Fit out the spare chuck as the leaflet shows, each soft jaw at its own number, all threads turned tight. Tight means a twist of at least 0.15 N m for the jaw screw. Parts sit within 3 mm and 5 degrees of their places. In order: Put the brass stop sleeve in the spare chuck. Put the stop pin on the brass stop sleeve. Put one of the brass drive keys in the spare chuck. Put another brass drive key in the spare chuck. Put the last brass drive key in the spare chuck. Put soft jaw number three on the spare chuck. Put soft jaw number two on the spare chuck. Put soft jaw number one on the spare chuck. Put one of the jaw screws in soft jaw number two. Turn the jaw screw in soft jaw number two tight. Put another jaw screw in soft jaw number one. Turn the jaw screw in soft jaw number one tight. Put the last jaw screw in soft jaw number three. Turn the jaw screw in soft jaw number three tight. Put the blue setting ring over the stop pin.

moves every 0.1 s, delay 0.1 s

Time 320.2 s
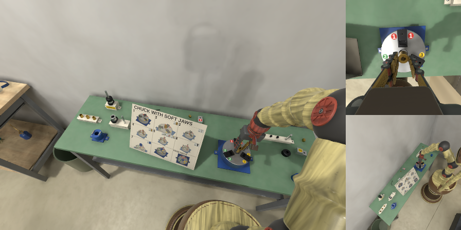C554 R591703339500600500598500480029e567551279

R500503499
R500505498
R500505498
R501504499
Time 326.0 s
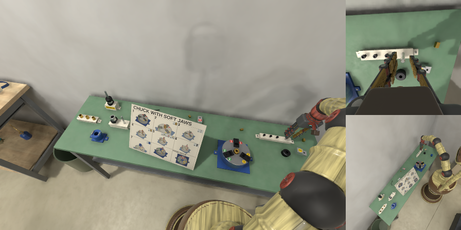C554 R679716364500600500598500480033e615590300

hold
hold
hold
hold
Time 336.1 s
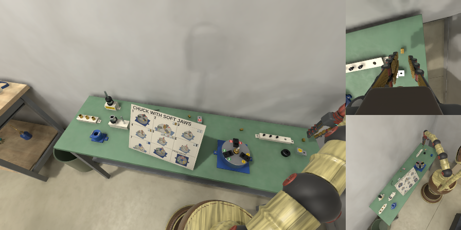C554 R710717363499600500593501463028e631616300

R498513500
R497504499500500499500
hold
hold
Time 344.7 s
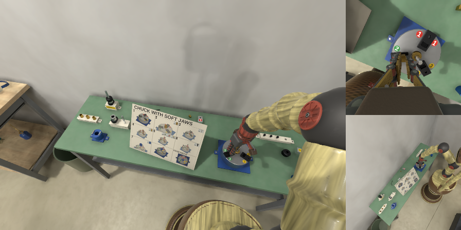C554 R581708336500600500595500532011e563552279

R500502499
R500504499
R500506499
R500499499
hold
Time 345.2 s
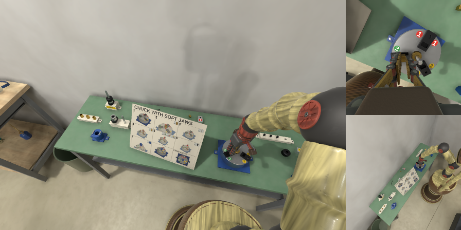C554 R581708337500600500595500532011e563552281

hold
hold
hold
R501498498
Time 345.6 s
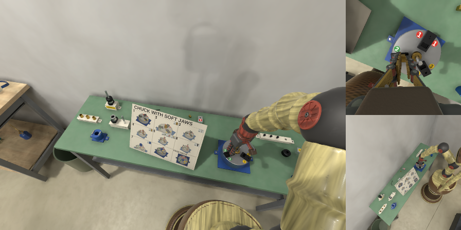C554 R581708336500600500595500532011e563552279

hold
hold
R500498499500501500500
R500498498
hold
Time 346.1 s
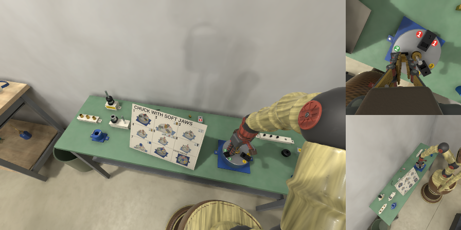C554 R581708336500600500595500531011e563552279

R501501498
R501503498
R501504499
R500504499
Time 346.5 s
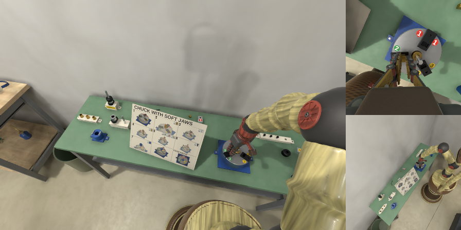C554 R581709336500600500595500531011e563553280

R500504499
R500503499
R500498499
hold
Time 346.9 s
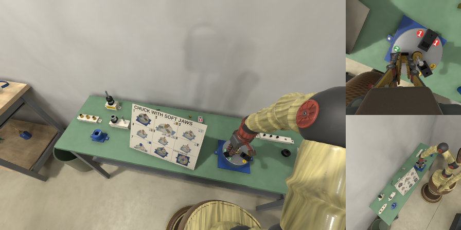C554 R581710336501600500595500531011e564553281

hold
hold
hold
hold
R500495499498500499500
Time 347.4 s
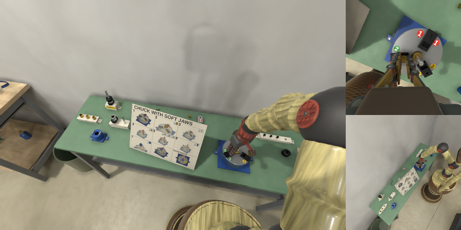C554 R581710336500600500595500531011e563553281

R500492500494500498500
R500493501490500497500
R500497501487500496500
R500499501485500495500
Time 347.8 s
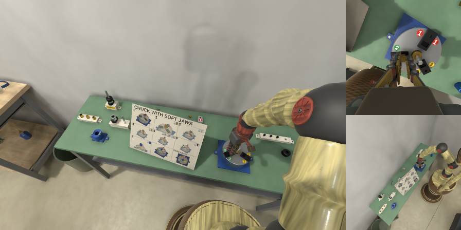C554 R581708336504599488595500531011e563554285

R500498501485500494500
R499498501486500494500
R499498501488500495500
R500499500492500497500
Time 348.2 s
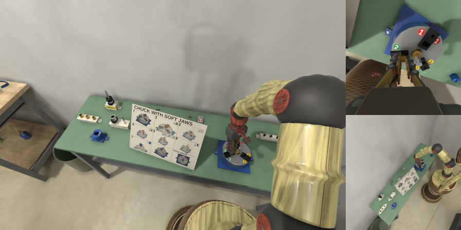C554 R581708337512594469595499532011e561559295

hold
R501499498
hold
hold
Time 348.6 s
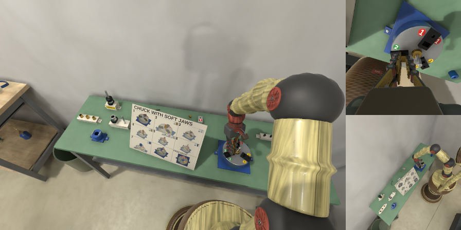C554 R581708337513593466595499532011e560560296

hold
hold
R501500499
R501501499
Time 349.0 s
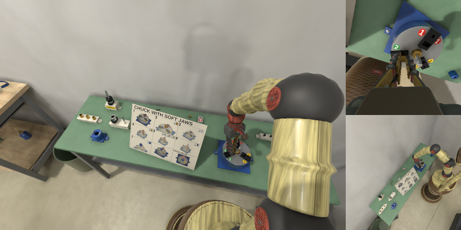C554 R581708337513593466595499532011e561561297

R501502499
R500503499
R500503499
R500504498
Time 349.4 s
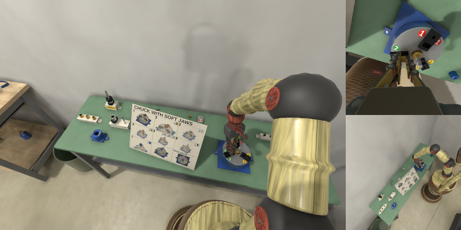C554 R581709337513593466595499532011e561561298

R501499499
R501498498
R501498498
hold
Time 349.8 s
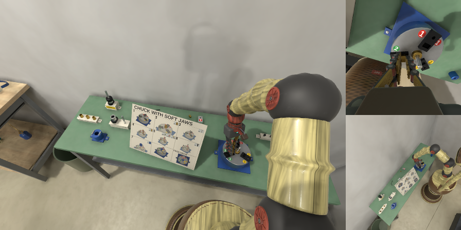C554 R581709337513593466595499532011e561561297

hold
hold
R501495498504499502500
R501492497509499503500
R502491496513500504500
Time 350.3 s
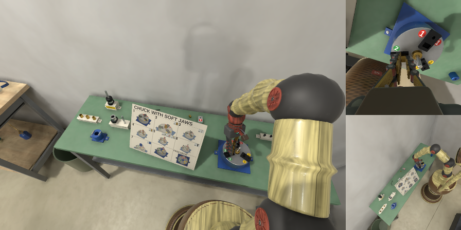C554 R581708336511595471595499533011e561559293

R502494495515501505500
R502497497516500506500
R502498497516500506500
R501498498510500503500
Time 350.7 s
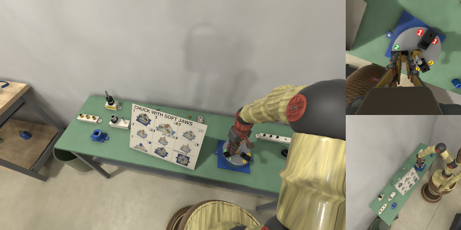C554 R581707336504600492595499532011e562553283

R501497498504500501500
hold
hold
hold
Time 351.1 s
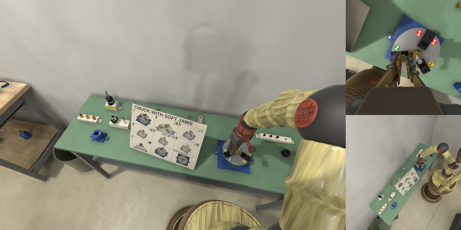C554 R581707336503600495595499532011e562552281

hold
hold
R501498497
hold
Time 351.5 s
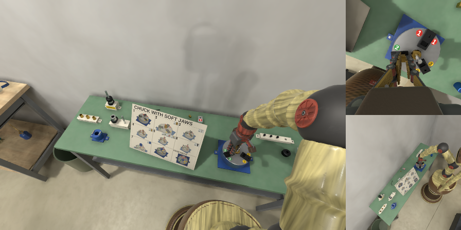C554 R581707336503600495595499532011e562552280

hold
hold
R500500499503500502500
R500502499505500503500
hold
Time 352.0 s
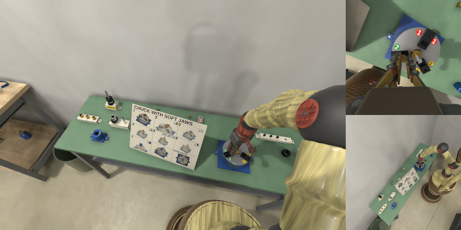C554 R581707335501600497595500532011e563552279

R501499498502500501500
hold
hold
hold
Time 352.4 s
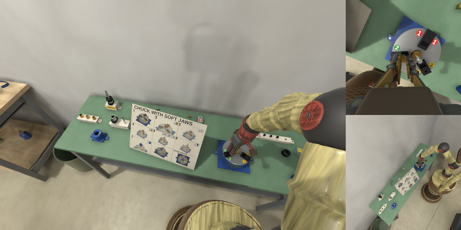C554 R581708335500600500595500532011e563552279

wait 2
R500499500
R500500501
R500502500
R500503499
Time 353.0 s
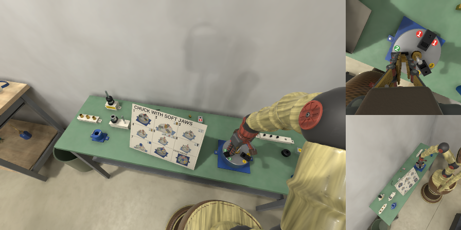C554 R581708336500600500595500532011e563552280

R500504499
R500498499
hold
hold
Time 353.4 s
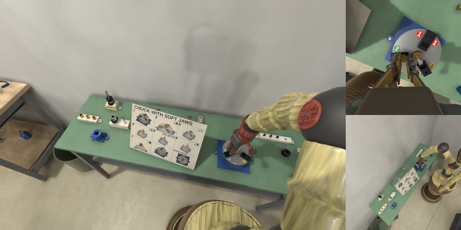C554 R581708336500600500595500532011e563552280

hold
hold
hold
R501498498
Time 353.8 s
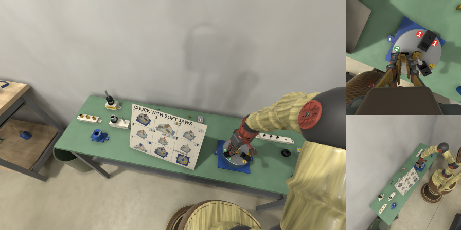C554 R581708336500600500595500532011e563552279

R501498498
hold
R501500498
R501503498
R500504499
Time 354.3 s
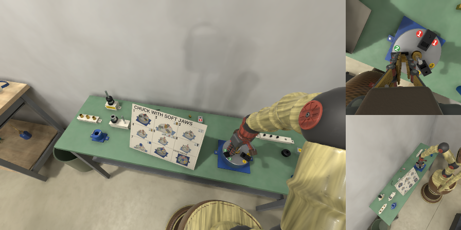C554 R581709336500600500595500532011e564552280

R500504499
R500503499
R501503499
R500499499
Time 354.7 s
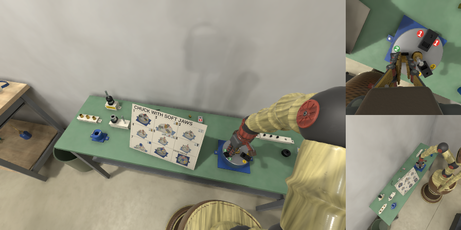C554 R581710336500600500595500532011e564553281

hold
hold
hold
hold
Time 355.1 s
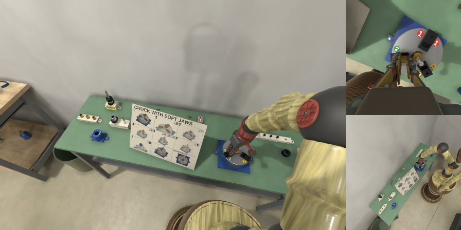C554 R581710336500600500595500532011e564553281

hold
R501499499500500500517
hold
hold
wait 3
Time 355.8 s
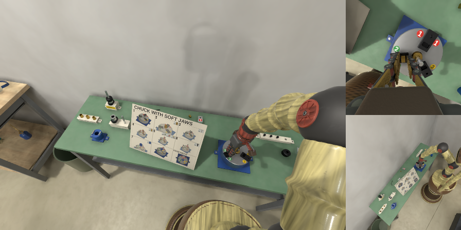C554 R581711336500600500595500532026e564553281

R500497499
R499490500501499500500
R496483504
R489480517500499500500
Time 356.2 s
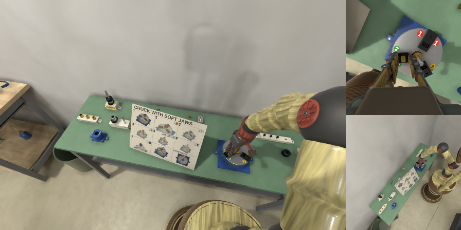C554 R581709336500600500595500532028e563552278

R480484530500498500500
R472490544500496500500
R468494550500495501500
R466496552500495501500
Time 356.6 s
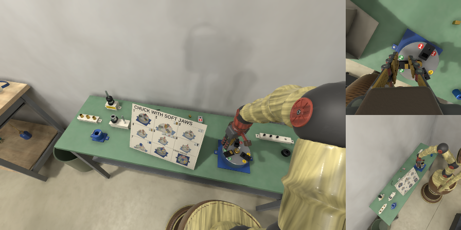C554 R572703350501600500593499536028e558553286

R466496551500495501500
R465497551501494501500
R466498552501494501500
R466498552501494501500
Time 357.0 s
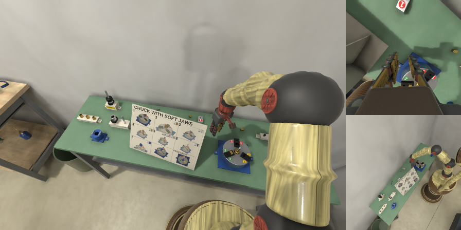C554 R559703370500600499590500543028e553560298

R467498552501494501500
R467500551501494501500
R467503551501494500500
R467510550501494500500
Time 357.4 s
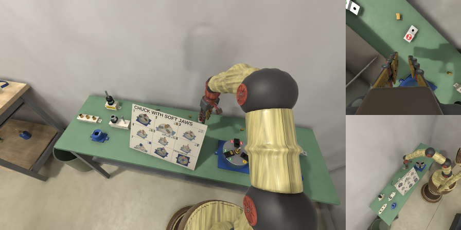C554 R545703391500600499587500550028e547569311

R469517548502494501500
R475527539502496501500
R482533528501497501500
R491532514501498501500
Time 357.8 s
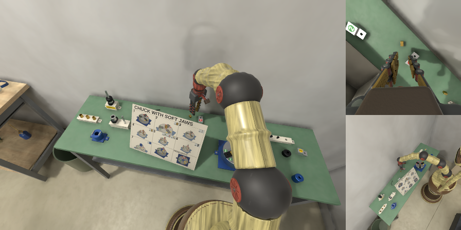C554 R534711409501600499583500556028e541584323

R498525505
R501512499
R502503497
hold
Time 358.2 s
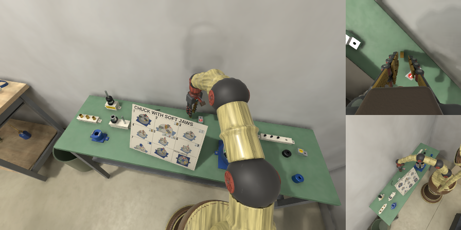C554 R532721411500600500582500557028e541589325

hold
hold
hold
R501498499
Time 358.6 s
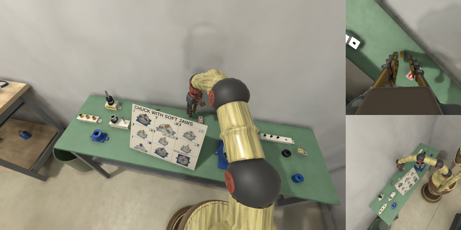C554 R532721411500600500582500557028e541589326

R501498499
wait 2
R499507498500502500500
R497515497500504499500
R497520497500504499500
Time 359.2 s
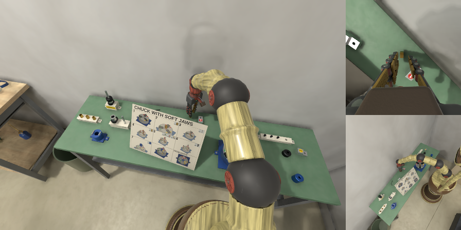C554 R532722412500600500583500556028e540591327

R498515499501503500500
R500508499
hold
hold
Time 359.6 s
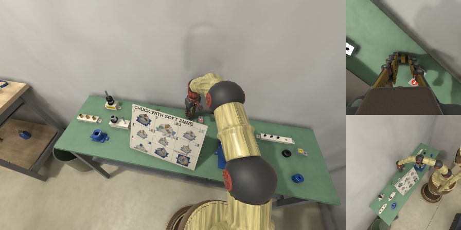C554 R531729411500600500585500553028e540593328

R501497499500500500500
hold
hold
R500498499500500500472
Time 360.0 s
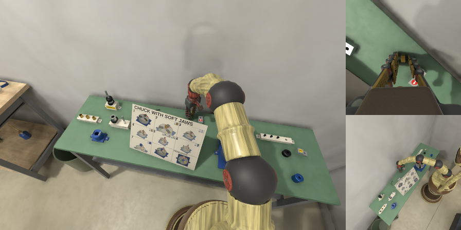C554 R531728411500600500585500553028e540593328

hold
hold
R501498498
hold
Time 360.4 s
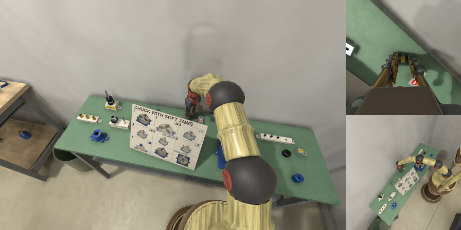C554 R531728411500600500585500553028e540593328

hold
hold
hold
hold
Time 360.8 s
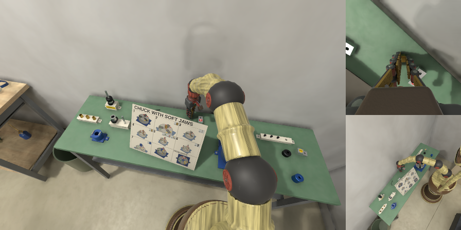C554 R531728411500600500585500553012e540593328

hold
R501492498
R501481498500499500500
R505466495500496500500
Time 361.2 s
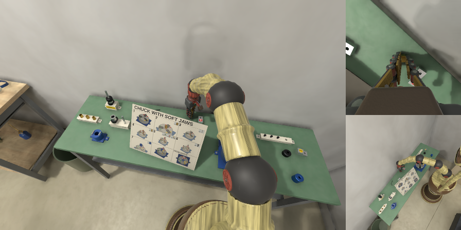C554 R531727411500600500585500553011e540592327

R511453488500492500500
R522449478500489500500
R533454467500486500500
R543467457499484500500
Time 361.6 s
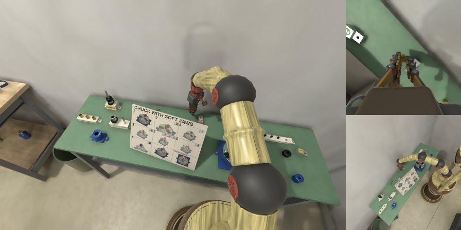C554 R537710405500600501578499562011e545576317

R548479452499482500500
R550490450499481500500
R551496450499481499500
R551499449499481499500
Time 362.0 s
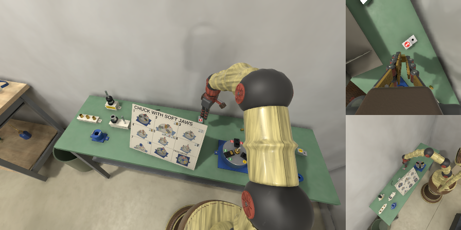C554 R554703388499600501561499580011e553564304

R551499449499480499500
R552499449499481499500
R552499448499482499500
R550501450499484499500
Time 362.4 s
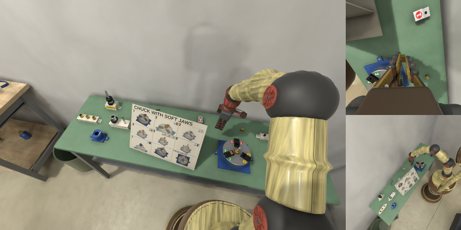C554 R574703368499600501538499592011e562558293

R548503452499486499500
R539506461499490499500
R528509472499494499500
R515509485499497499500
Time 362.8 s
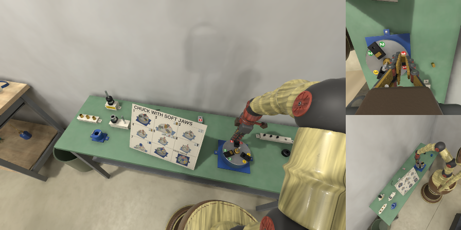C554 R591705352499600501522500598011e568556287

R506505494
hold
hold
R500498498
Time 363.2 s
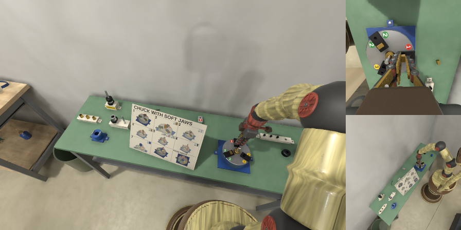C554 R593707349500600500520500598011e569556287

hold
hold
R500500499
R500501498
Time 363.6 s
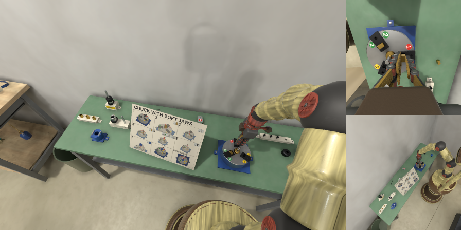C554 R593707349500600500520500598011e569556287

R500503498
R500504498
R500504499
R500498499
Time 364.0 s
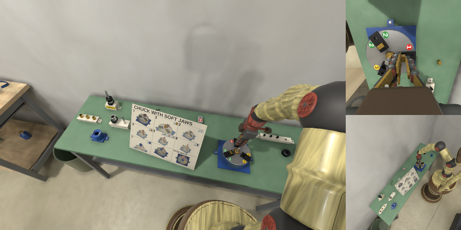C554 R593708349500600500520500598011e570557288

hold
hold
hold
hold
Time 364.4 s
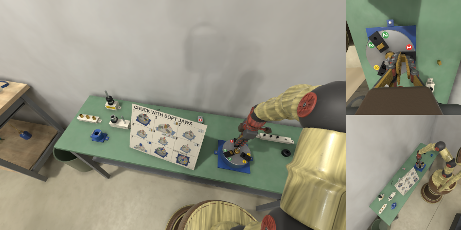C554 R593708349500600500520500598011e570557287

hold
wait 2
R499498500
hold
R499499499
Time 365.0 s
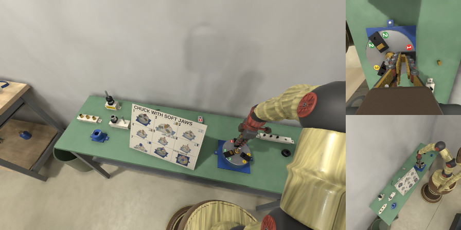C554 R593708349500600500520500598011e569557287

R500500499
R500500499
R500501499
R500503499
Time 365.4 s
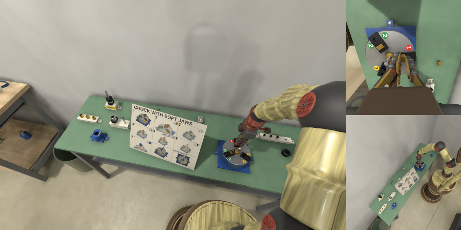C554 R593709349500600500520500598011e570557288

R500504499
R500504499
R500503498
R500498499
